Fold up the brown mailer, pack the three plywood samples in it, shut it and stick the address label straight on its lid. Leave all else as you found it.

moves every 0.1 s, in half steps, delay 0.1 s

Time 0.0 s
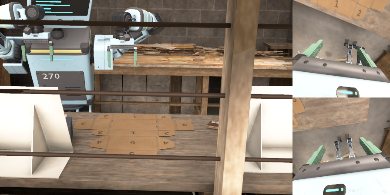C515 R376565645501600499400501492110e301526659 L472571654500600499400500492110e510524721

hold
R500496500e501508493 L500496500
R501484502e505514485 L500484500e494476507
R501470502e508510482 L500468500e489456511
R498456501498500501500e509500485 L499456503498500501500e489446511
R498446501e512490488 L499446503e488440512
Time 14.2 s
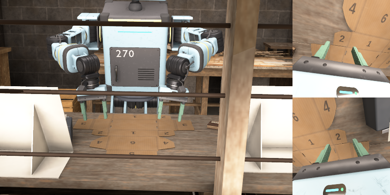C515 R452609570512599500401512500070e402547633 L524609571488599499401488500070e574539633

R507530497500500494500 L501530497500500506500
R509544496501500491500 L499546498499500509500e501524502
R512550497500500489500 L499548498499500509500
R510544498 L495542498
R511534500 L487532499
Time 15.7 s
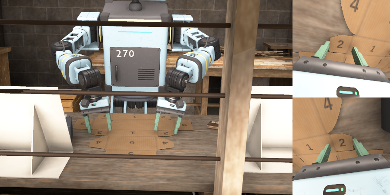C515 R456620569519598500402519500071e404554633 L520620570480598500402480499071e572546633

R520454502501500471500 L479452502499502529500
R529452503501498467500 L470452502499502533500
R528452499500500468500 L475454497500500532500e525498509
R534456499500500468500 L467458499500500532500
R539464499500500470500 L459464500500500530500
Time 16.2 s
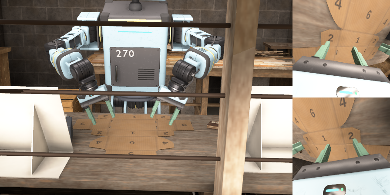C515 R463607569544590500410544500070e398554635 L514608570455589500411455500070e579546635

R545478499501500476500 L455478501501500523500
R548492502501500487500 L454490500501500513500
R541510500 L461510499500500506500
R528526499499500498480 L470528500499500503480
R516544502501500502500 L483544501500498496500
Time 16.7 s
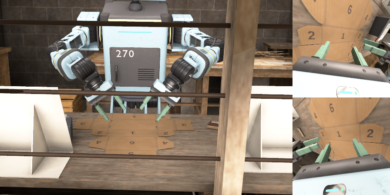C515 R474605569557582500418557500069e403557635 L502605570442582500418442500070e575550634

R509550501499500507465 L491548499501500491460
R508544499498500512500 L494544500500500489460
R509534501501500513489 L492536501499500487460e476498495
R509526501501500513500 L491526499499500487460
R505522502500500511500 L493520499501500491472
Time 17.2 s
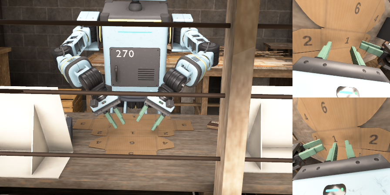C515 R477616569550587501413550500025e410559634 L499617570450587500413450500046e568552633

R503512501 L498514501500500496500
R502500499499502503515 L498502501499500498510
R502482499499500503500 L497480499498500496500
R501460502500500504500 L498458501500500494500
R497426508500500511500 L502426506500500489500
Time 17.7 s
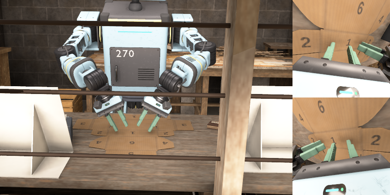C515 R478616569546589500411546500040e410557633 L498616570454589499411454500040e567549632

R485410517500500515530 L513410516500500485530
R452434542500500520500 L549434540500500480500e554436510
R415476566501500523500 L584478567502500478500e584450526
R393506575501500523500 L606508577501500476500e596466538
R385520572500500522500 L616522575502500478500e592478544
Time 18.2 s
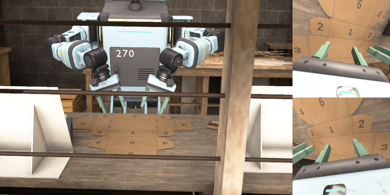C515 R465601581529596500404529500070e391547637 L512601581470595499405470500070e584535637

R383544562501500517500 L617542562502500484500
R389562546 L611562547
R408566529502498504500 L592566533501502497500
R428556519 L572558522
R456546514 L542546513501500497500e518514516
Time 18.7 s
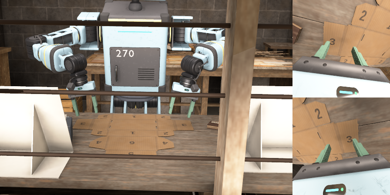C515 R436615594519598499402519500070e371551649 L540615594480598499402480500070e603539649

R488540507 L511540506e500510500
R507528501 L492528501
R517514499 L485514500
R516502498500500500500 L484502498
R510502498
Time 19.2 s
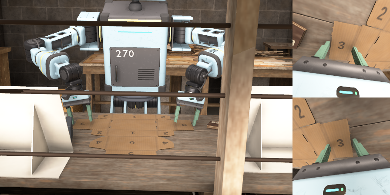C515 R434622595519598500402519500070e372554649 L542622596482598500402482499070e602541648

L496502500
R504502500
hold
R504488500 L497488499
R504470498 L497470499
R520464470500500500500 L480464472500500500500
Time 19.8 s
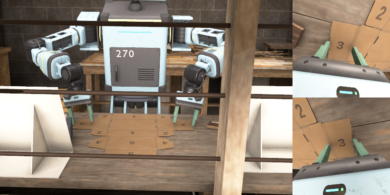C515 R435620595518598500402518500070e372553649 L541620596482598500402482500070e602540648

R546476433500500504500 L453478435501500497500
R562492409500500506500 L438492409500500496500e405502438
R567500405500500506500 L436500403500500494500e388506440
R557508422500500506500 L445506421499498492500
R542516444 L459516443
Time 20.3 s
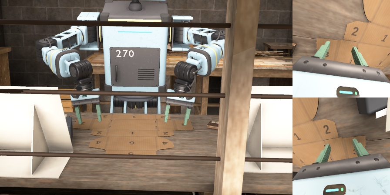C515 R449616575514599501401514500070e398552635 L528616576486599500401486499070e578541634

R527526467499500503500 L474526468499500498500
R518532486 L481532486
R516528498 L485526495
R518512501 L483512501
R518504501 L483504501
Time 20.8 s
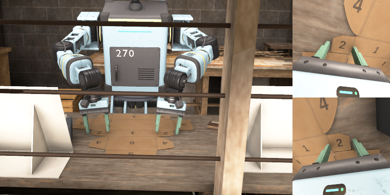C515 R455622569512599500401512500070e409554633 L521622570488599500401488499070e568546632

hold
L496504500
hold
hold
R508502499 L494504500
R511500500 L489502500
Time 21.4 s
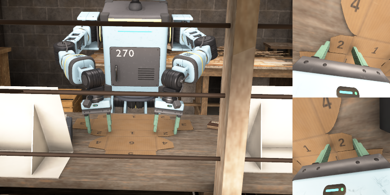C515 R456622569511599500401511500070e410554633 L520622570488599500401488499071e567546632

R513490499499498492500 L487492501500500506500
R513476501499498483500 L487476501500500515500
R513472501499498483500 L487472501498500516500
R512484502 L487484501
R512496502 L489496500500502506500
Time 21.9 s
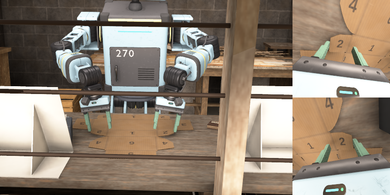C515 R456619569517599500401517499071e406553633 L520619570483599499401483498071e571545632

L489500500
R512498502500500496500
R512498502
R513492501500500489500 L487492501500500511500
R516476502501500476500 L484476502499500524500
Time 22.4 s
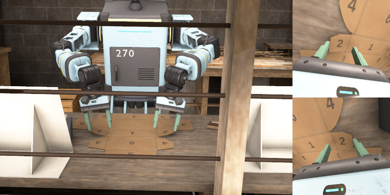C515 R457618569518598500402518499071e405553633 L520618570482598500402482499071e571545633

R522460502501498465500 L477460503499500535500e540498512
R531452502501498461500 L468452502501500539500e534498510
R538454502502500462500 L461454501500502537500
R533458497501502467500 L466458497499500533500
R541466500500500470500 L460464497499500529500
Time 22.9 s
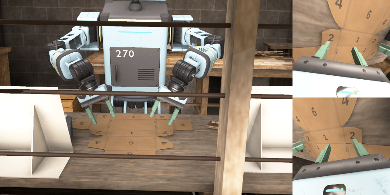C515 R463607569546589501411546499070e399555635 L513607570454589500411454499070e579546635

R546482502500500480500 L457480501500500520500
R546496500500500489500 L454496500501500513500
R537514500 L462514498
R524534501500500500480 L474534500500500500480
R515546500500500504500 L486546502498500494500
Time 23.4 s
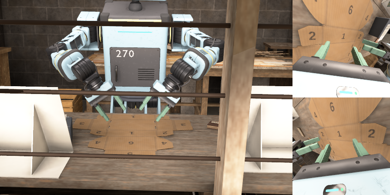C515 R474606569557582501418557499069e404558635 L502606570443582500418443499070e574550634

R507548501499500509465 L492548501499500492465
R507540501498500512500 L493542499502498488500e472504494
R509532501499500513489 L491532499501500487489
R509524501500500511500 L491522499499500487500
R506520500501500508500 L494520500499500492500
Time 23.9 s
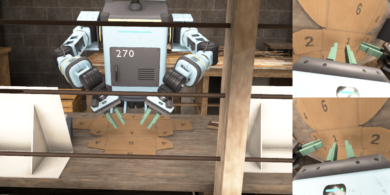C515 R477617569549587501413549499024e410560634 L499617570450587500413450499025e568552633

R504510500500500504500 L497510499
R502494499499500503515 L500496500499500498515
R502476499499500503500 L498476501500500496500
R501450502500500506500 L498448501501500493500
R494418507501500513500 L504418505502500488500
